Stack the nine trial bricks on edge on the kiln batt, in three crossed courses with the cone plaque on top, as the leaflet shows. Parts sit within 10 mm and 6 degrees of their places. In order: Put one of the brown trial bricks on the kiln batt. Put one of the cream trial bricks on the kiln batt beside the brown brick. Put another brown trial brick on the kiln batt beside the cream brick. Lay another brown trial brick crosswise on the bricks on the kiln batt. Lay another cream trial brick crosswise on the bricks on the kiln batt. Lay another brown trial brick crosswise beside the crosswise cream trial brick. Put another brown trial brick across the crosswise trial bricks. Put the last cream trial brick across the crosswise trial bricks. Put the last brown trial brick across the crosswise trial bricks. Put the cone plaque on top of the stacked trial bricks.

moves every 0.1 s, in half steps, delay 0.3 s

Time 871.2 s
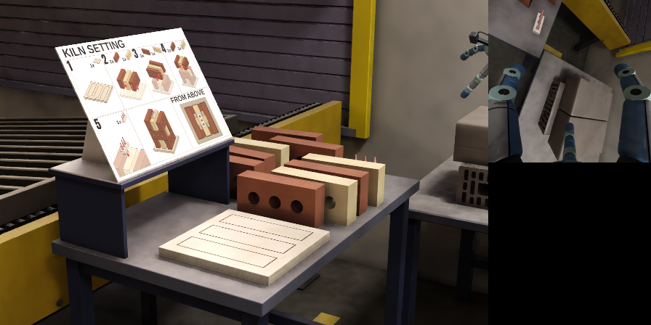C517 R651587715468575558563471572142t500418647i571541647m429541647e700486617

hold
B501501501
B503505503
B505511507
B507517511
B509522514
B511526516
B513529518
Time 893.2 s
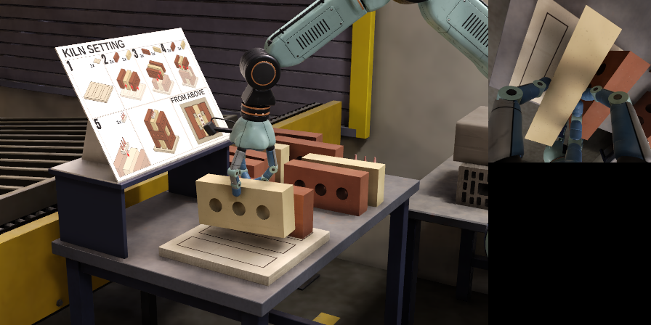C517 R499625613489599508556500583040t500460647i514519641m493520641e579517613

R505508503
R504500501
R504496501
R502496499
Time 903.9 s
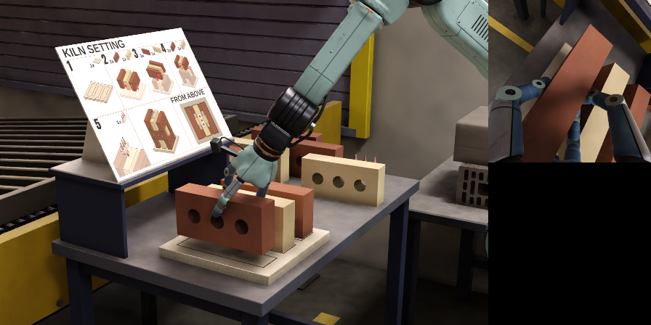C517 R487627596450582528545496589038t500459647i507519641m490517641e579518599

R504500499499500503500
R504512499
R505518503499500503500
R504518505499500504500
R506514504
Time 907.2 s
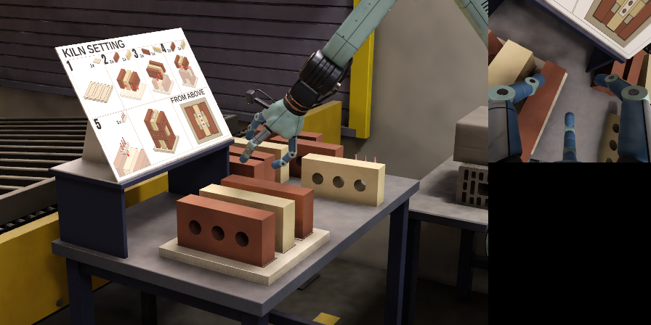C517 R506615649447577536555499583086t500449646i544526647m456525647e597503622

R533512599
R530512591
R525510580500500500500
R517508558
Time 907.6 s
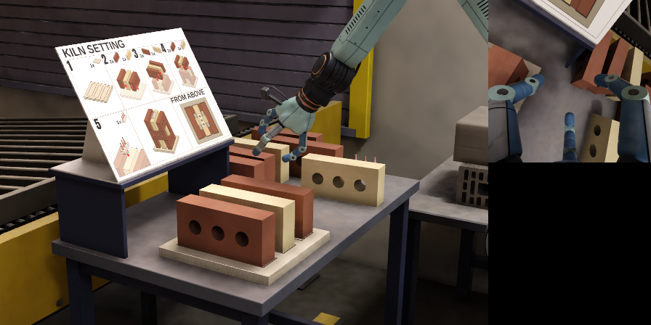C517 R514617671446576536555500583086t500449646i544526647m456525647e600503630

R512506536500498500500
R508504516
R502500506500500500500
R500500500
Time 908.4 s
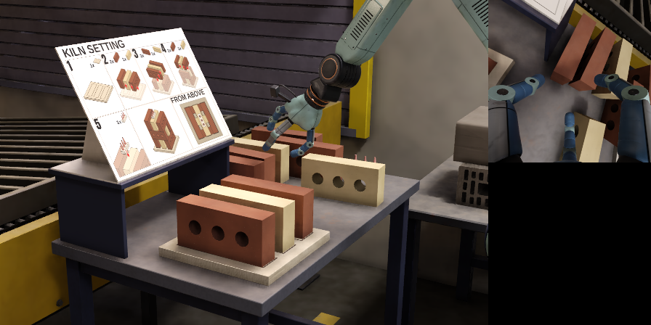C517 R519619685446576536555500584086t500449646i544526647m456525647e600505636

R497502499
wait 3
R487518506
R471538514
R458554520
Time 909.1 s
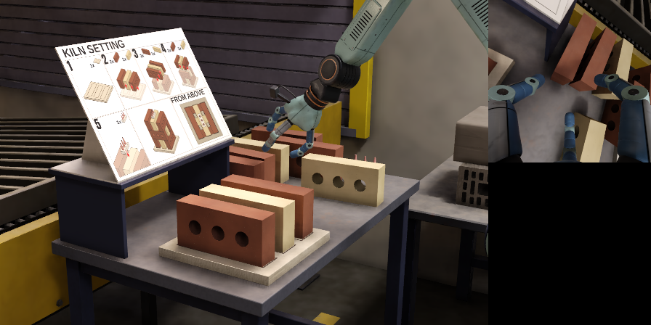C517 R518620685446576536555500584086t500449646i544526647m456525647e600505636

R453564524
R456562525
R460556524
R468544519
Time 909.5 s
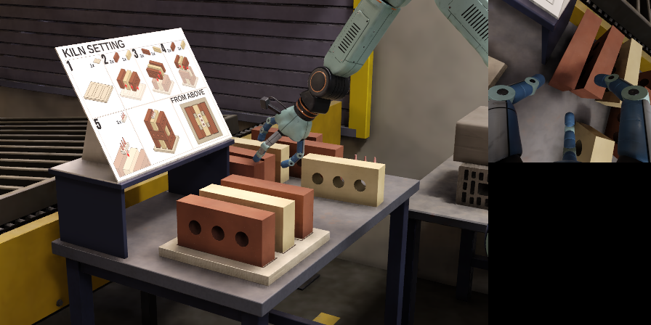C517 R509633690446577536555500584086t500449646i544526647m456525647e591515641

R477532514
R489516506
R496504501
hold
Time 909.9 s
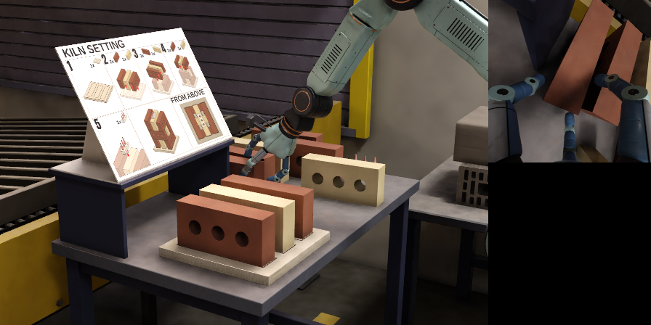C517 R503641694446576536555500584086t500449646i544526647m456525647e583525645

hold
Rt500506500i495497500m505497500
Rt500512500i490494500m510494500
Rt500512500i490494500m510494500
Rt500512500i490494500
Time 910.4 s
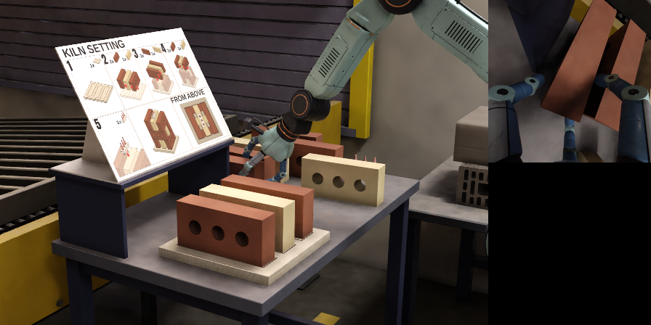C517 R503641694446576536555500584083t500450646i543525647m456525647e583525646

Rt500501500i499499500m501499500
R500500500t500513496i485490495m516490495
Rt500526491i471480487m531480487
Rt500535485i462475478m539475478
R502500499t500535485i471476483m528476483
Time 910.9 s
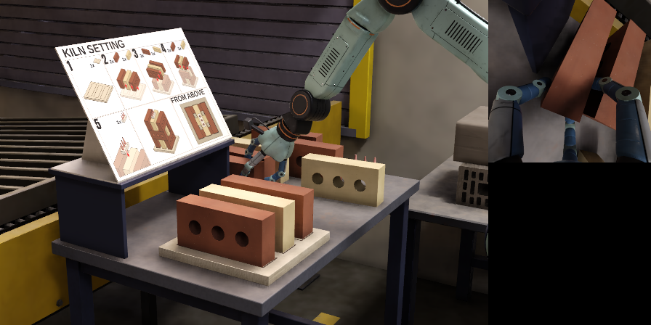C517 R503641694446576536555500584067t500459647i535522647m464522647e583525646

R507498496t500540482i479474485m520474486
R518498490t500538484i485473488m513473489
R535498478i486473488m512473489
R549498471i487472488m511472489
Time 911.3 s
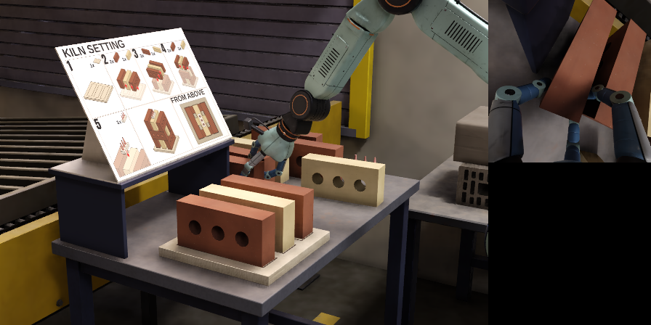C517 R503641694446576535555500584043t500460646i516519642m485519642e583525646

R554498467
R552498468i488472488m510472489
R542498475t500540483i489472488m509472489
R528498482i490471488m508472489
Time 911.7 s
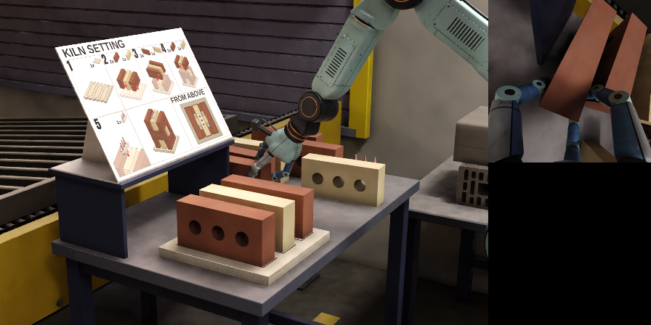C517 R510641689446576536555500584043t500459647i516518643m484518642e586521644

R514498491i491471488m507472489
Ri492471489m506471490
Ri493471489m505471490
Ri494470489m504471490
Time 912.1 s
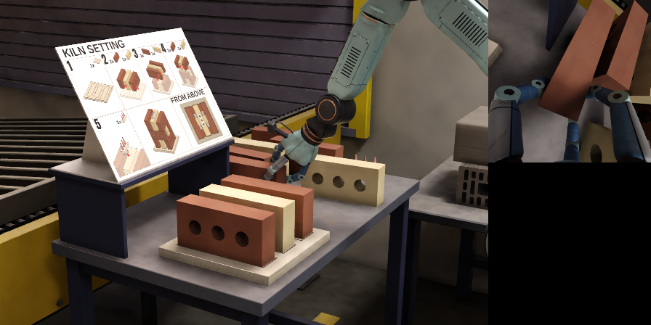C517 R517641684446576536555500583043t500458647i516517643m484517643e588518642

Rt500532489i494478493m504478494
Rt500512498i497495499m502495499
R498498501t500499500i501501500m499501500
R496498501t500497500i503501500m497501500
R493500504t500496500i505502500m496502500
R485500507498500501500t500486499i524510502m476510502
R477500512i529512502m471512502
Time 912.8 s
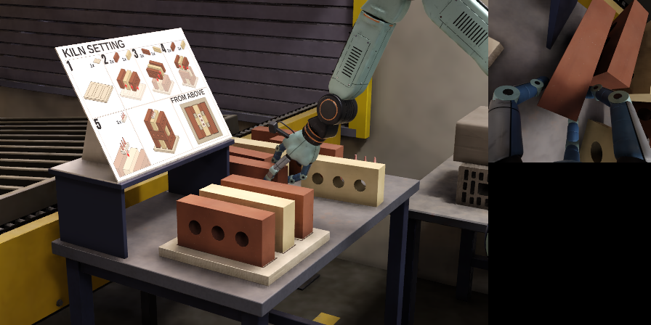C517 R518641684446576536555499583048t500455647i517519643m482519643e588518642

R465500522500502500500t500495500i521506502m479506502
R455502530t500505500i508500501m492500501
R449500532i506499501
R456500527t500504500i501499500
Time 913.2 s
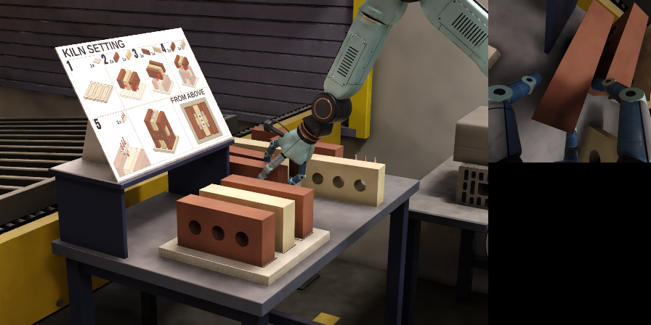C517 R513641687447577536556500583088t500443646i539526645m457528646e586520643

R470498518i500499500
R482500510500500500500m500499500
hold
hold
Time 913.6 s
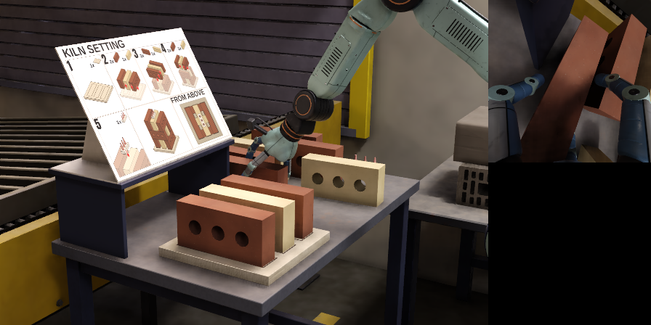C517 R504641693447577536556500583086t500449646i544526646m456526646e583525645

hold
Rt500506500i495497500m505497500
Rt500512500i489494500m511494500
Rt500512500
Rt500512500i490494500m510494500
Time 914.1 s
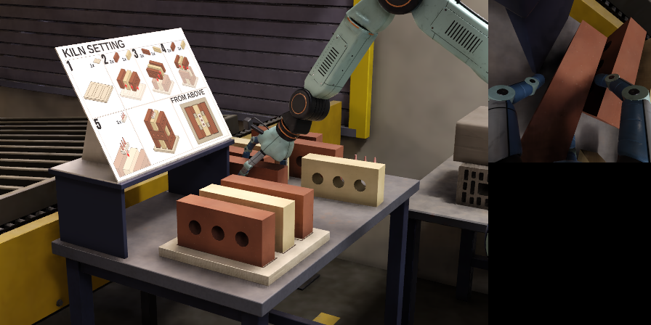C517 R503641694447577536556500583085t500449646i544525646m456525646e583525645

Rt500499500i501500500m510494500
Rm510493500
Rt500508498i492494498m506495498
Rt500523494i475485492m520486491
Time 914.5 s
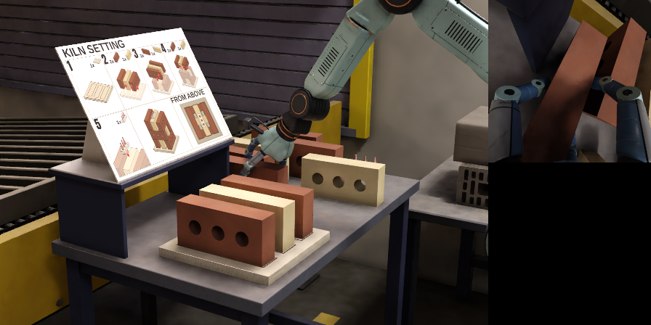C517 R503641694447577536556500583065t500459647i535521647m466521647e583525645

Rt500534488i463478482m533478480
Rt500537484i466476479m535475477
R500498500t500540483i475475483m527474481
R500492500t500539484i485475487m516474486
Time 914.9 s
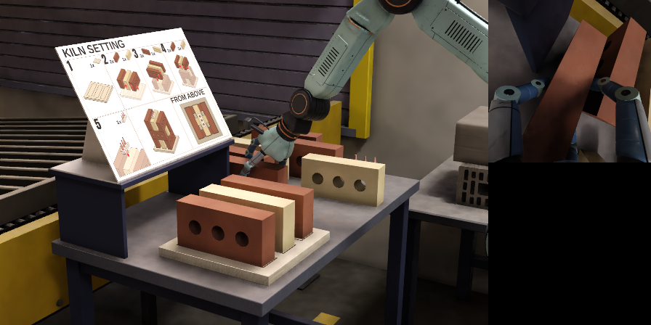C517 R503641694447577536556500583053t500459646i526520645m475520645e583525645

R500486500i486474488m513473488
R500472500i487473488m513472488
R503454501
R510428499i480478483m522479482
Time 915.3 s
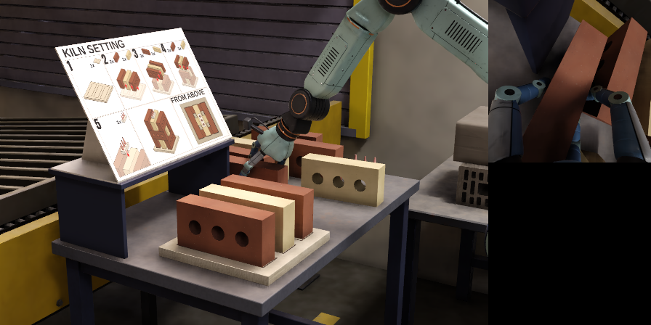C517 R502641694447577535555500583041t500460646i514519642m487519642e583525645

R520402491501500504500
R531390485501498504500
R543390484499496504500i486477485m518479485
R554396484499492503500i489477487m517480486
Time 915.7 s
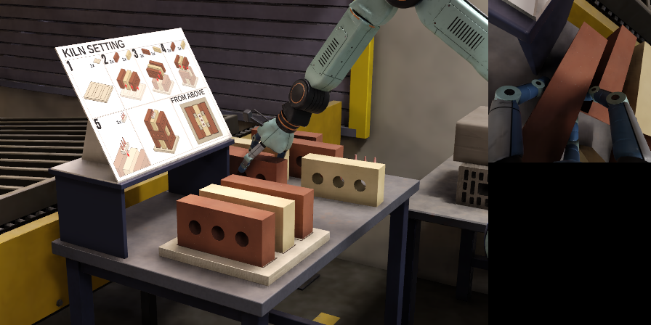C517 R504629693446576536555500583038t500459647i508519641m489517641e589517642

R559398487500488500500
R558404485499480496500
R552416485498474494500
R539434485499472496500
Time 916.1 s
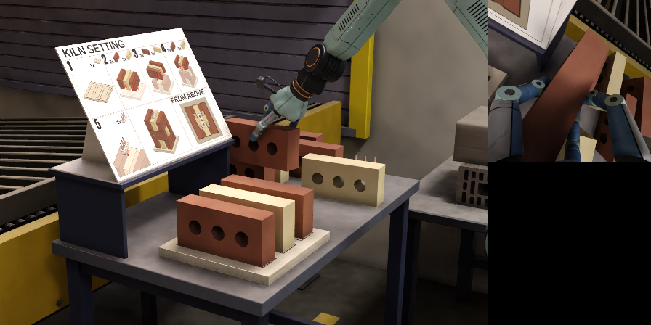C517 R513610690444576533551500586038t500459647i506519640m490517640e605502635

R527450485499472498500
R516462484499474498500m516479486
R507470483498478501500
R500476481498478501500
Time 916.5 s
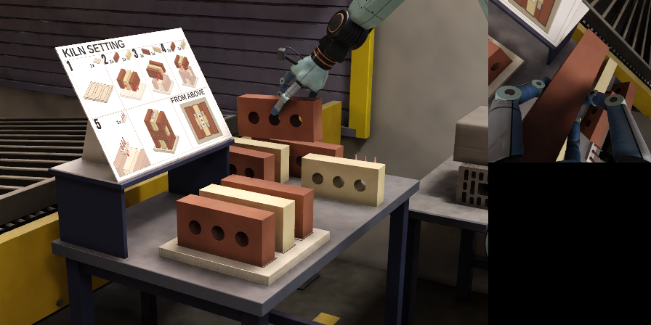C517 R522595686441578522534499594037t500459647i506519640m490517640e616495631

R494480477498476501500
R488482470498470501500i490476487
R482484464498466501500
R477488461498466501500
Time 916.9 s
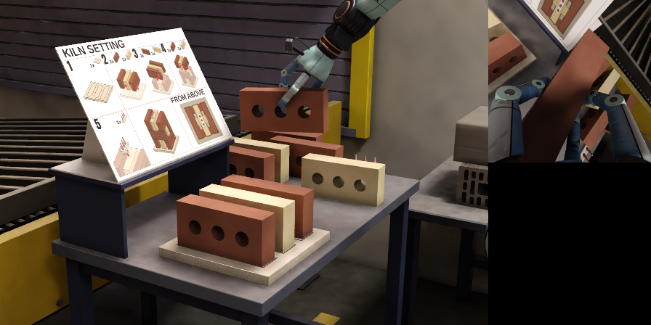C517 R522591682438578512517498599037t500459647i506519640m490517640e618494630

R472490461501466502500
R470492460501464502500i490475487m515478486
R469490458498464501500
R466492455498464501500
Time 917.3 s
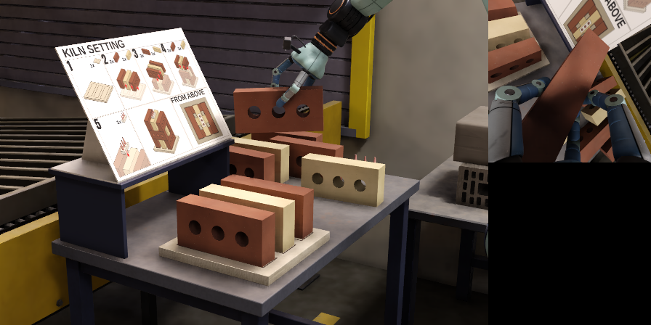C517 R516590673438578494488498599037t500458647i506519640m490517640e615496632

R466494455499464503500
R466496455498464501500
R466494455498464501500
R463494453498464501500
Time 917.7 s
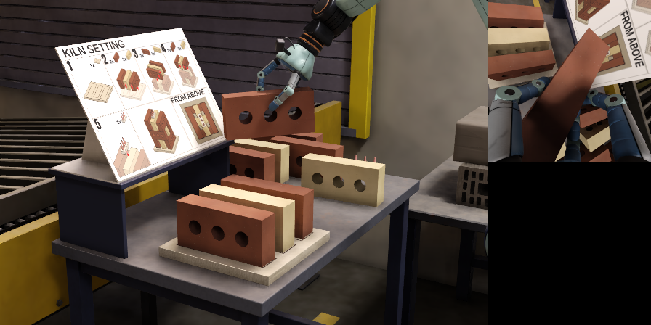C517 R508590662442578478461497592037t500458647i506519640m489516640e608500635

R463496451498466501500
R465496451501466502500i491474488
R465496453501466502500
R463496453498464501500
